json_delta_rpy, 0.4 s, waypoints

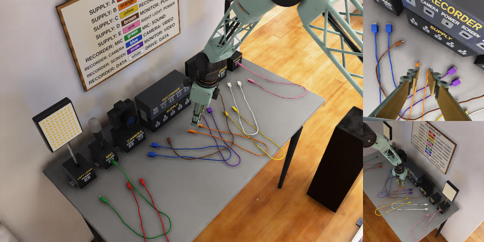R 900 -16 70, 17 6 -98, 40 -92 1, 28. Base. Camera 211 726 1168, 49 -46 -74, -72 -69 -4

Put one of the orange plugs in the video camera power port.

{"arm": {"position": {"x": -8.1, "y": 20.8, "z": -1.2}, "rotation": {"roll": 0.4, "pitch": 0.4, "yaw": 2.1}}}
